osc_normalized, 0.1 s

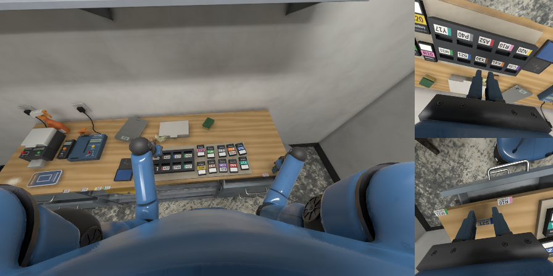R 362 -447 52, 0 0 -100, -1 100 0, 37. L 444 247 184, 30 2 -95, -8 100 0, 13. Base. Camera 100 -4 869, 54 -3 -84, -6 -100 0

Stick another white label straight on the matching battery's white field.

[0.030, 0.034, 0.006, 0.000, 0.001, -0.150, 0.29, 0.000, 0.000, 0.000, 0.000, 0.000, 0.000, 0.72, 0.000, 0.000, 0.000]
